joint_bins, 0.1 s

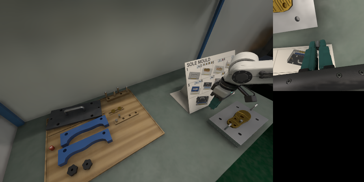R joints 105 104 -112 125 90 -64 21, 582 -371 124, 0 0 -100, 8 100 0, 10. Torso joints 462. Base. Head -35 42. Camera 511 147 540, 61 -42 -67, -57 -82 0

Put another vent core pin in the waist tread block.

135 126 125 122 126 129 118 0 128 128 128 128 128 128
